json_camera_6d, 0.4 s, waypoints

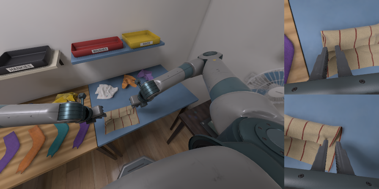R -49 79 661, -33 39 86, 88 -21 43, 19. L -254 138 611, 6 27 96, 94 -35 4, 19. Base. Head -23 49. Camera 649, 0 -65 -76
{"right": {"position": [-0.049, 0.079, 0.661], "rotation": [-0.345, -0.898, 0.275, 0.879, -0.206, 0.429], "gripper": 0.019}, "left": {"position": [-0.254, 0.138, 0.611], "rotation": [-0.345, -0.897, 0.275, 0.937, -0.348, 0.042], "gripper": 0.019}, "base": [0.000, 0.000, 0.000], "head": [-0.395, 0.858]}

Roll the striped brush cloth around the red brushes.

{"right": {"position": [-0.056, 0.078, 0.662], "rotation": [-0.442, -0.862, 0.248, 0.831, -0.290, 0.474], "gripper": 0.025}, "left": {"position": [-0.258, 0.135, 0.614], "rotation": [-0.250, -0.919, 0.306, 0.963, -0.269, -0.022], "gripper": 0.024}, "base": [0.000, 0.000, 0.000], "head": [-0.395, 0.858]}
